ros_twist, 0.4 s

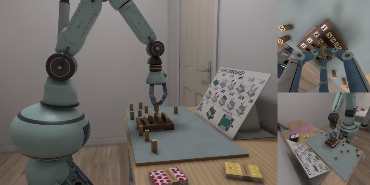R 391 17 125, 1 0 -100, 36 -93 0, 15, tips 0 -15 146, 14 8 147, -14 8 147. Base. Camera 189 -1007 364, 11 98 -18, 99 -12 -3

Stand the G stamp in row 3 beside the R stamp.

twist: {linear: {x: -0.074, y: 0.036, z: -0.022}, angular: {x: 0.01, y: 0.00, z: -0.75}}
gripper: {position: 0.001}
thumb: {thumb_x: 0.000, thumb_y: 0.000, thumb_z: 0.000}
index: {index_x: -0.001, index_y: 0.004, index_z: 0.001}
middle: {middle_x: -0.001, middle_y: 0.004, middle_z: 0.001}
cmd_vel: {linear: {x: 0.000, y: 0.000}, angular: {z: 0.000}}
